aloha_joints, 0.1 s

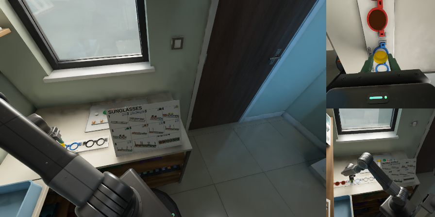R joints -16 61 75 0 44 -40, 622 91 46, 0 0 -100, 83 -56 0, 43. Torso joints 493. Base. Head -46 45. Camera -111 -57 777, 49 -51 -71, -72 -69 0
[-0.275, 1.064, 1.314, 0.000, 0.766, -0.696, 0.39, 0.493, 0.000, 0.000, 0.000, -0.806, 0.789]

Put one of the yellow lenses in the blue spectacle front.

[-0.278, 1.070, 1.315, 0.004, 0.758, -0.697, 0.35, 0.493, 0.000, 0.000, 0.000, -0.806, 0.789]
